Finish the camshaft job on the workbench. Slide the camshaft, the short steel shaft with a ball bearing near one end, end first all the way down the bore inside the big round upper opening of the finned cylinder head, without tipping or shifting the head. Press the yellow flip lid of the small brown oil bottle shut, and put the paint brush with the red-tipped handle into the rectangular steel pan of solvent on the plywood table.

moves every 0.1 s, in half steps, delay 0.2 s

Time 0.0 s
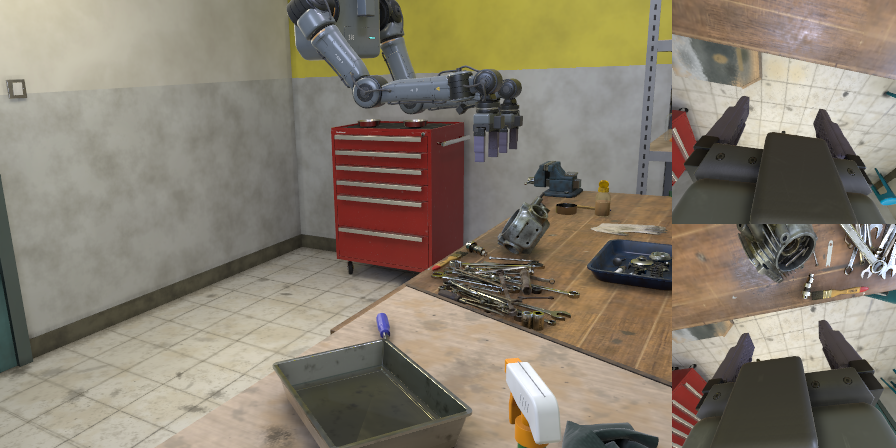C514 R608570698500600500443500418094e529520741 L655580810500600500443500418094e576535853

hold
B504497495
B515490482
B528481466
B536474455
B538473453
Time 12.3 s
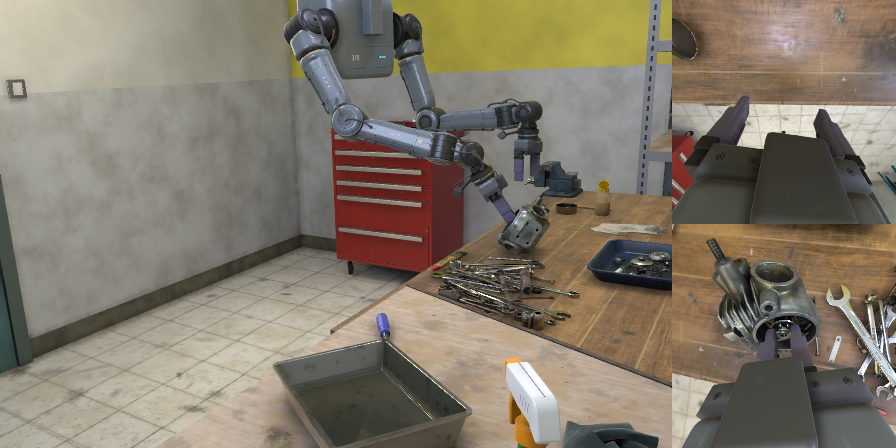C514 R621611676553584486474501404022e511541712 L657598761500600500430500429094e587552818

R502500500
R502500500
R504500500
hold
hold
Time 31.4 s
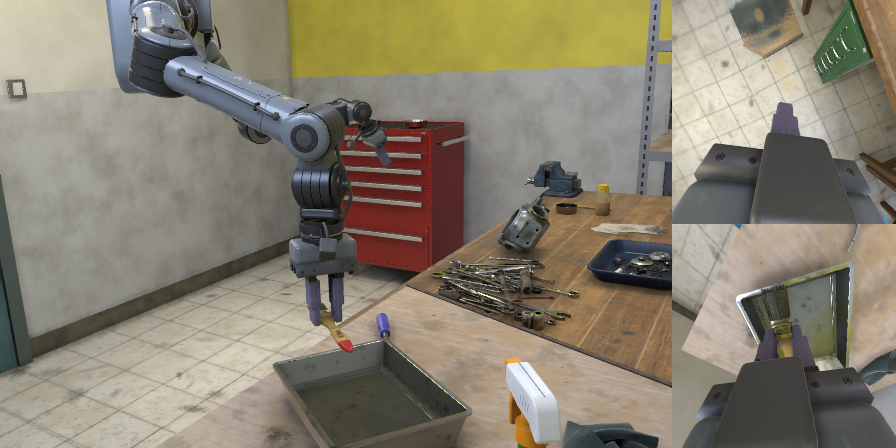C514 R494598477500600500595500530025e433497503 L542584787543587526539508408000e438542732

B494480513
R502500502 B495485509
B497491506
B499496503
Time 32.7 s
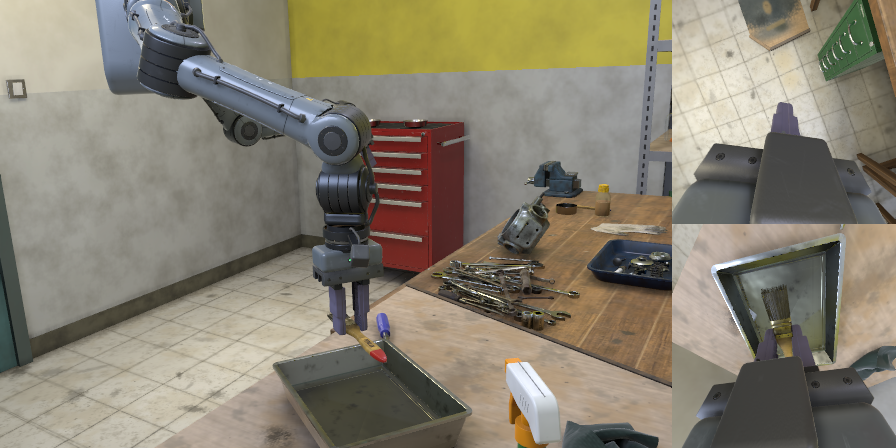C514 R502600469500600500593500536025e440498492 L530584782541587529545508411000e430542721

R508582501
R508578499
R506568500
R504556502
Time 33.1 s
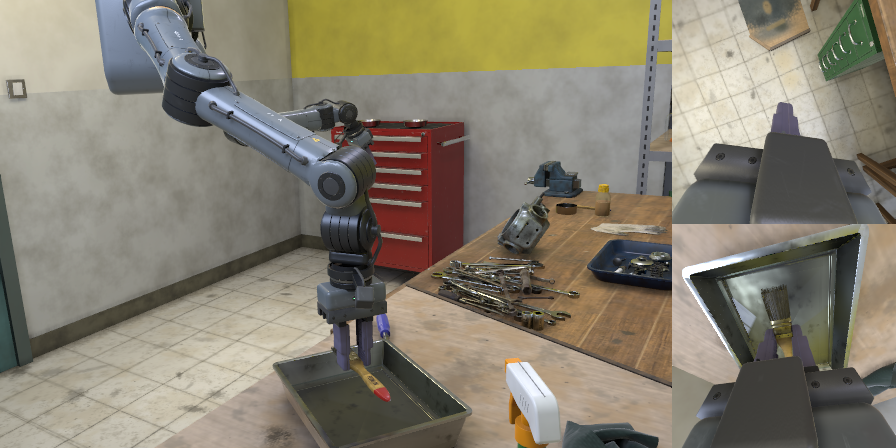C514 R503616470500600501593500536025e447509499 L530584782541587529545508411000e430542720

R498544506
R498530504
R501514492
R507506489500498500500e519500519 Le500500500
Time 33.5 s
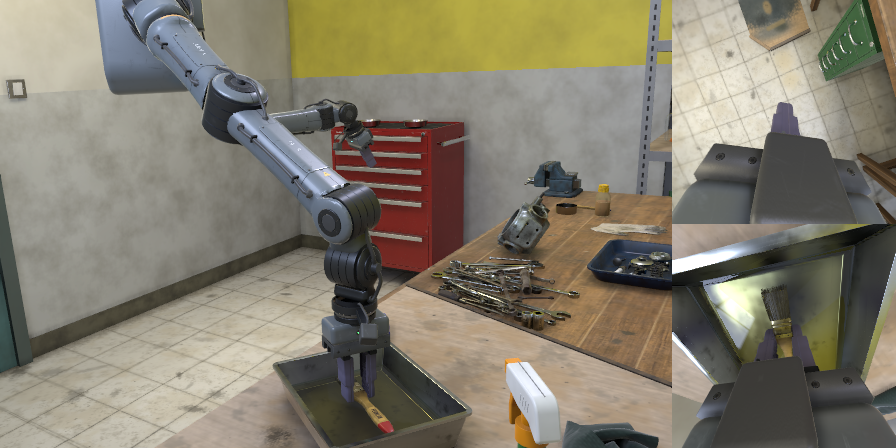C514 R504628471500600500593500536025e459517511 L530584782541586529545508411000e430542720

R502508494e509496513
R496512502e505500512
Re500508506
hold
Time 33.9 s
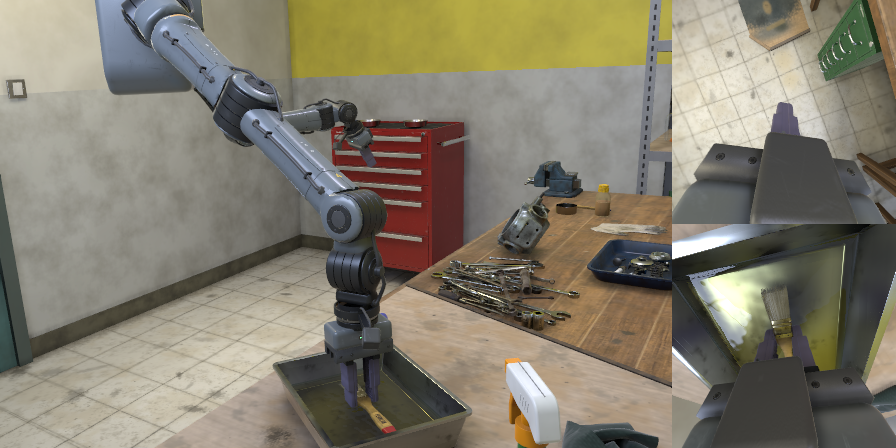C514 R505629469502600499593499536025e463517515 L530584782541586529545508411000e430542721

hold
hold
R498502500
R498502500
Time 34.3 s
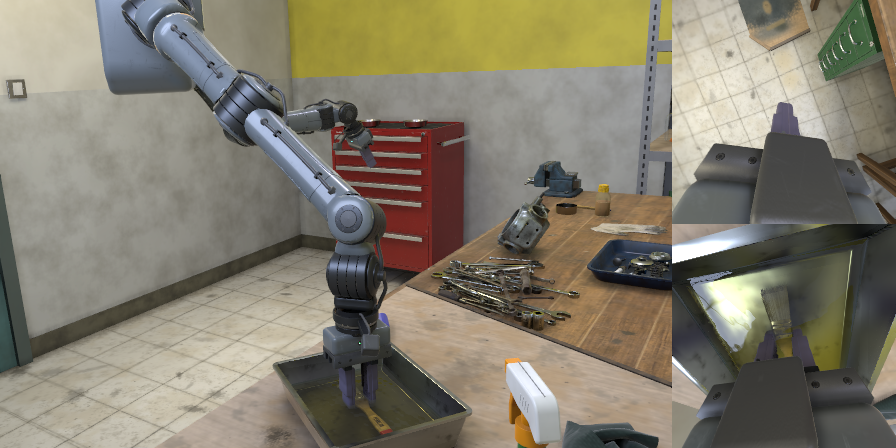C514 R504631470500600500593500537025e463518516 L530584782541587529545508411000e430542720

hold
R498500500
hold
hold
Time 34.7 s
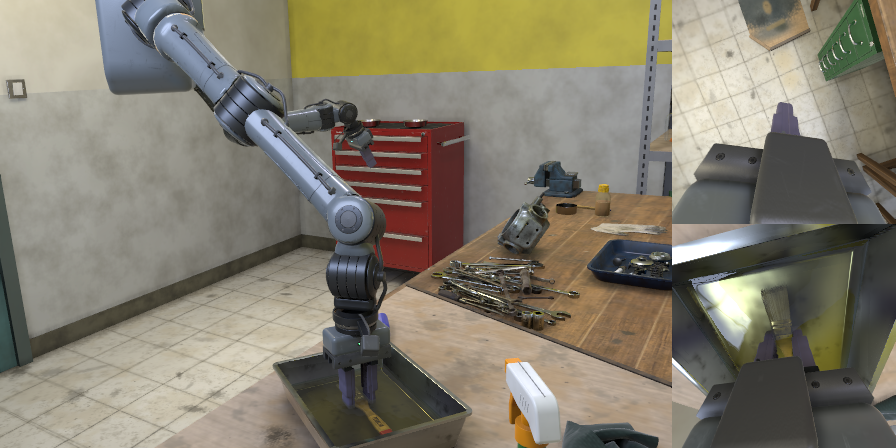C514 R504632470500600500593500537025e463518516 L530584782541587529545508411000e430542721

R500500500500500500515
hold
hold
hold
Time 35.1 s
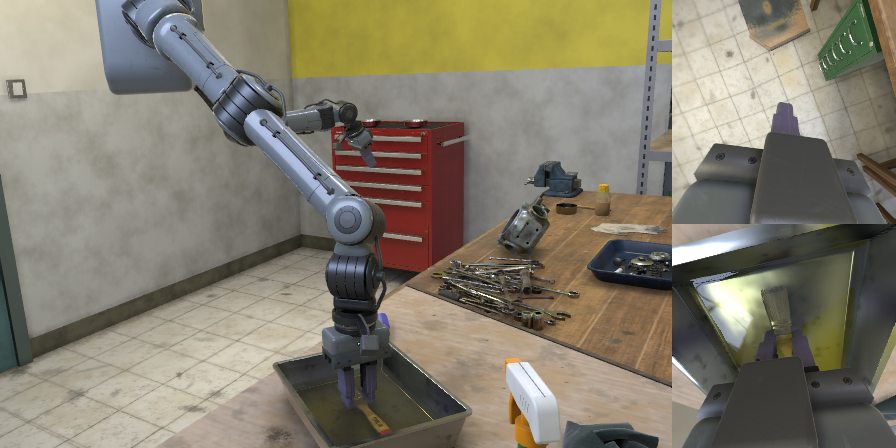C514 R504632470500600500593500537025e463518516 L530584782541587529545508411000e430542721

hold
hold
hold
hold
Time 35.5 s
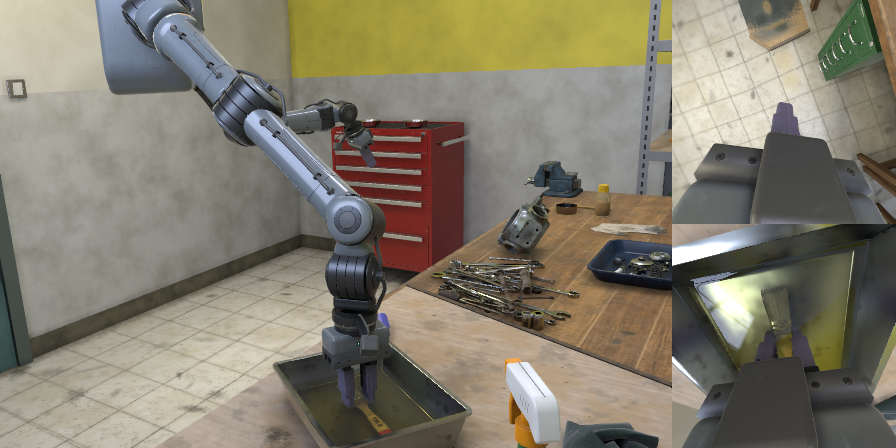C514 R504632470500600500593500537029e463518516 L530584782541587529545508411000e430542721

hold
R498492502e484484471
R500470500e461458437
R500442496e442438418
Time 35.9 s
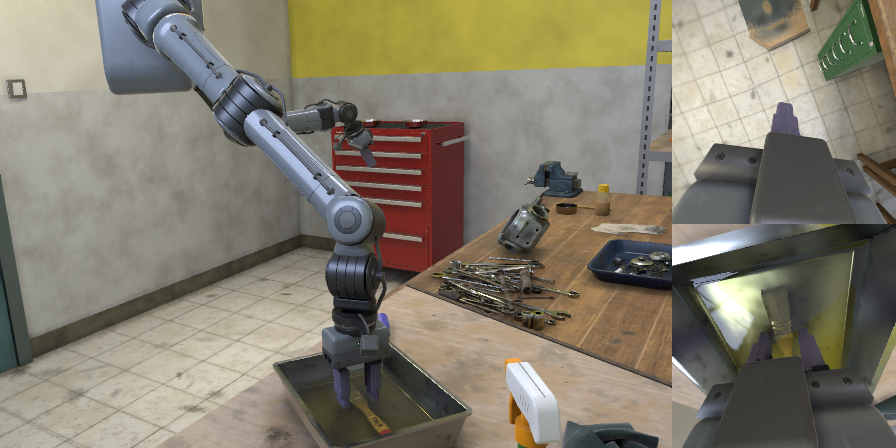C514 R504632470500600500593500537040e463518516 L530584782541587529545508411000e430542721

R500418498498500498500
R498410504494500496500
R495414510489500493500
R491420517485500489500
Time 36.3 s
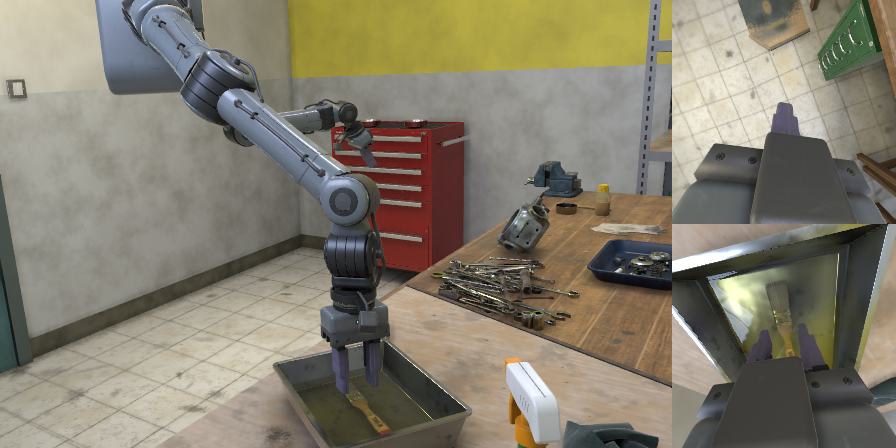C514 R504623470500600499593500537040e452505500 L530584782541587528545508411000e430542720

R489424519481500485500
R489432521481498485500
R493450519485498489500
R495470512491500493500
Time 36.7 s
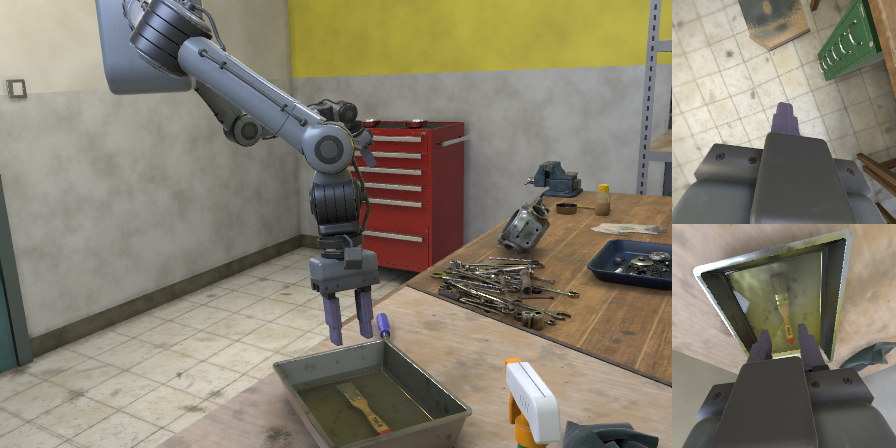C514 R502602472509599486593497537040e439486488 L530584782541587529545508411000e430542721

R496486506
hold
R500500502500500500500
hold
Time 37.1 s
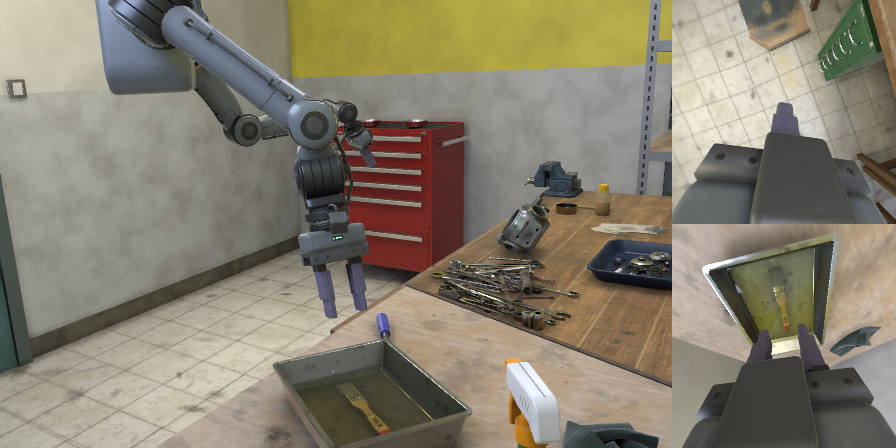C514 R501594474515597479592494538040e435476486 L530584782541587529545508411000e430542721

hold
hold
hold
hold
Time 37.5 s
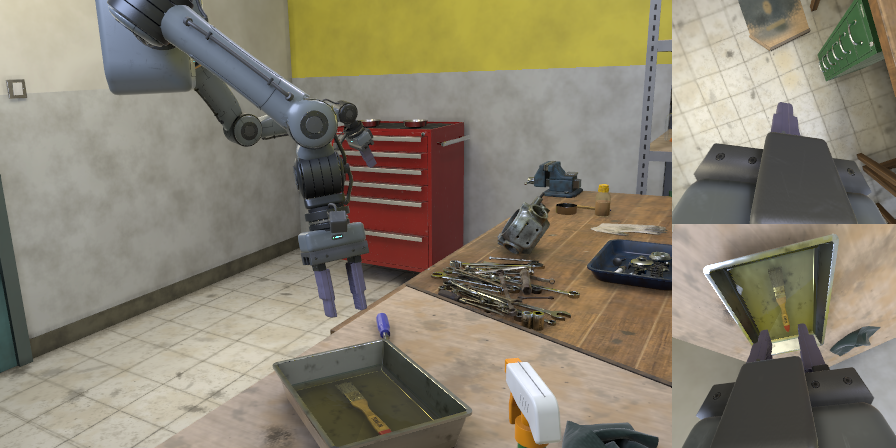C514 R501594475515597479592494538040e435476486 L530584782541587529545508411000e430542721

R502500498
hold
hold
hold
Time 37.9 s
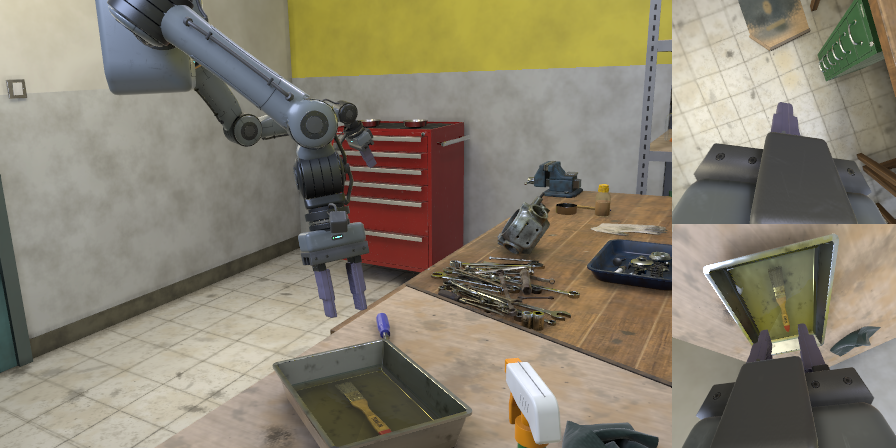C514 R501594475515597479592494538040e435477486 L530584782541587529545508411000e430542721

hold
hold
hold
hold
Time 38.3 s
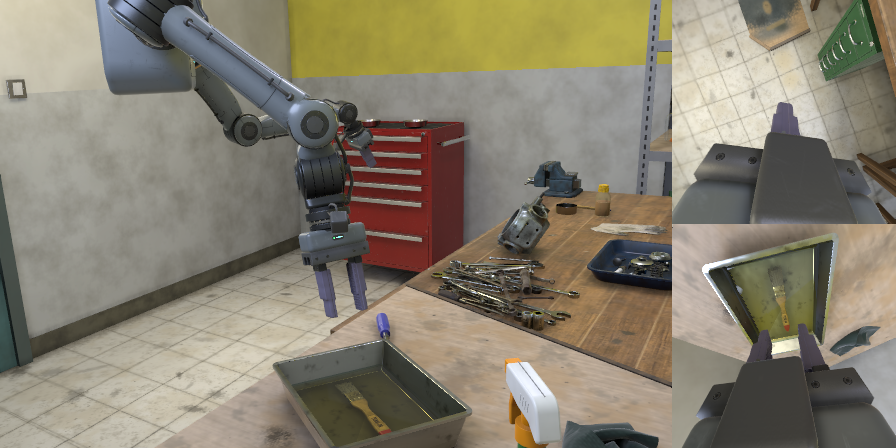C514 R501594474515597479592494538040e435477486 L530584782541587529545508411000e430542721

hold
hold
hold
hold
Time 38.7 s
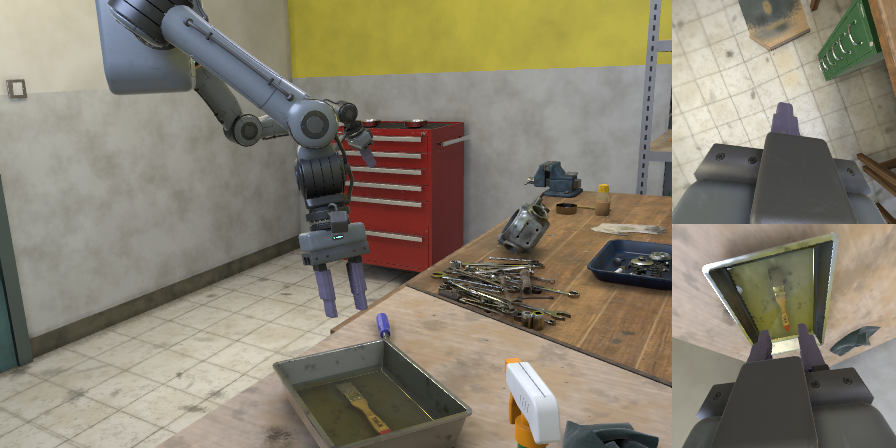C514 R501594474515597479592494538040e435477486 L530584782541587529545508411000e430542721

hold
hold
hold
hold
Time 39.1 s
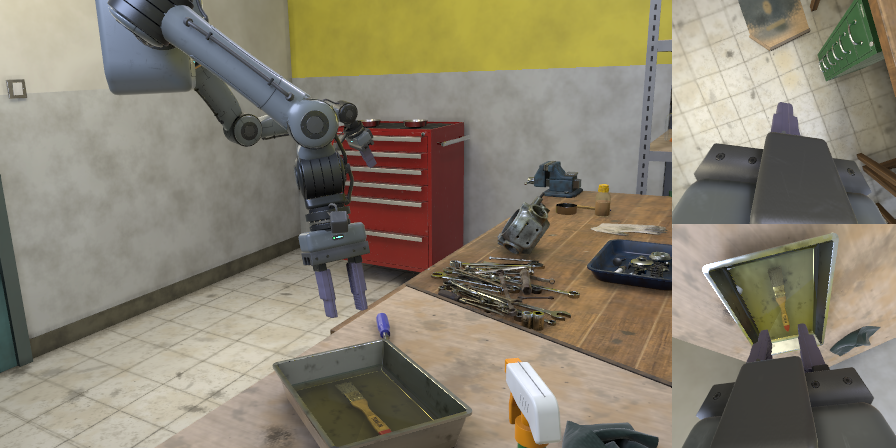C514 R501594474515597479592494538040e435477486 L530584782541587529545508411000e430542721

hold
hold
hold
hold
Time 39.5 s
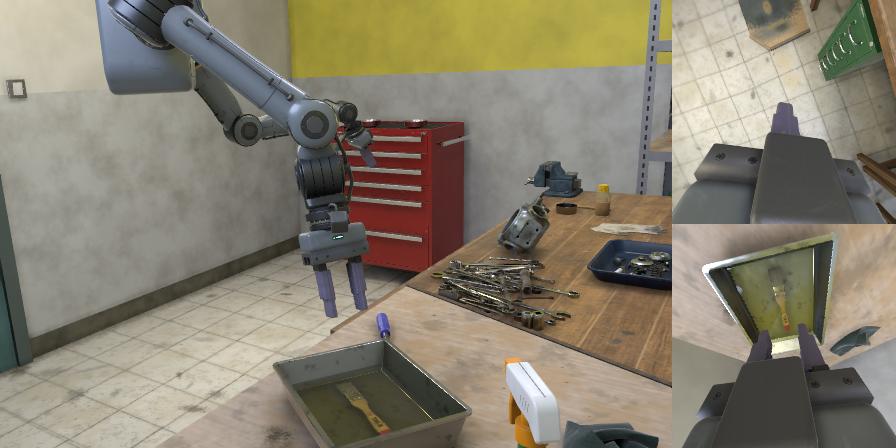C514 R501594474515597479592494538040e435477486 L530584782541587529545508411000e430542721

done
